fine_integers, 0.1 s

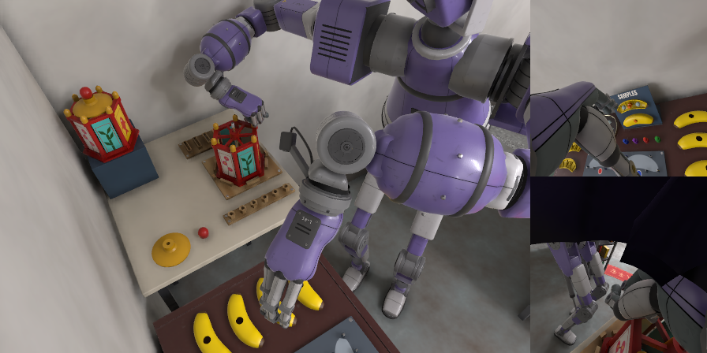R 176 -395 924, -21 14 -97, -6 99 16, 0, tips 35 65 102, 21 42 63, 6 40 62, -9 38 57. L 604 -5 1115, 0 0 -100, -100 0 0, 96, tips 15 12 123, 21 -106 124, 4 -106 125, -13 -107 122. Base. Camera 812 148 1632, -50 -43 -75, -58 81 -8
17582,-39489,92369,1153,-29221,-2216,0,3478,6501,10188,2052,4180,6348,567,4002,6234,-931,3815,5748,60399,-534,111522,-22240,22189,-79,9600,1505,1200,12308,2111,-10567,12423,395,-10621,12529,-1255,-10689,12155,0,0,0

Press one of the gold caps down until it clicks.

17337,-39709,91084,1054,-28968,-2128,0,3496,6502,10243,2055,4175,6333,567,4002,6634,-1031,3715,6048,60484,-707,111504,-22232,22184,-55,9600,1503,1198,12309,2112,-10565,12424,394,-10619,12530,-1256,-10691,12154,1,1,-1
